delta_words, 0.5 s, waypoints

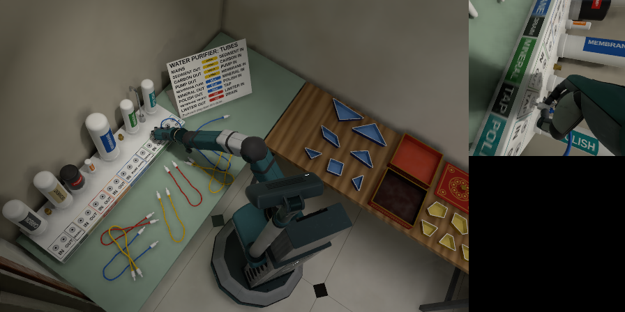R -182 1502 891, -20 59 79, -97 -1 -24, 2, tips 17 34 107, 18 57 109, 6 45 63. Base. Camera 1580, 10 89 45, 99 -11 0

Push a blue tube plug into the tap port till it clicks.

R down 9 near 2 tipnear 1 cw 1 tipleft 2 close 2t503517491i504483488m500500501 B500500500
